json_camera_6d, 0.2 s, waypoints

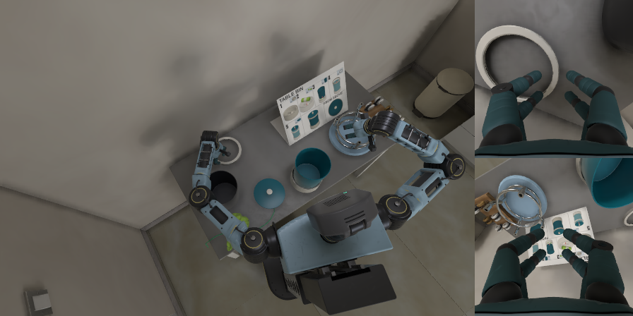R 479 -115 1045, -1 -2 100, -97 23 -1, 26, tips 19 -21 131, 19 21 131, -19 21 131, -19 -21 131. L -104 -5 1361, 9 39 91, -47 83 -31, 35, tips 19 26 131, 19 -26 131, -19 -25 131, -19 26 131. Base. Camera 1313, -9 -39 -91
{"right": {"position": [0.479, -0.115, 1.045], "rotation": [0.233, 0.972, 0.019, -0.972, 0.233, -0.005], "gripper": 0.026, "thumb": [0.019, -0.021, 0.131], "index": [0.019, 0.021, 0.131], "middle": [-0.019, 0.021, 0.131], "ring": [-0.019, -0.021, 0.131]}, "left": {"position": [-0.104, -0.005, 1.361], "rotation": [0.878, 0.401, -0.259, -0.469, 0.827, -0.310], "gripper": 0.035, "thumb": [0.019, 0.026, 0.131], "index": [0.019, -0.026, 0.131], "middle": [-0.019, -0.025, 0.131], "ring": [-0.019, 0.026, 0.131]}, "base": [0.000, 0.000, 0.000]}

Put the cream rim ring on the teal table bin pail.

{"right": {"position": [0.479, -0.115, 1.045], "rotation": [0.233, 0.972, 0.018, -0.972, 0.233, -0.006], "gripper": 0.027, "thumb": [0.019, -0.021, 0.131], "index": [0.019, 0.022, 0.131], "middle": [-0.019, 0.021, 0.131], "ring": [-0.019, -0.021, 0.131]}, "left": {"position": [-0.104, 0.008, 1.391], "rotation": [0.879, 0.402, -0.257, -0.468, 0.827, -0.310], "gripper": 0.035, "thumb": [0.019, 0.026, 0.131], "index": [0.019, -0.026, 0.131], "middle": [-0.019, -0.026, 0.131], "ring": [-0.019, 0.026, 0.131]}, "base": [0.000, 0.000, 0.000]}
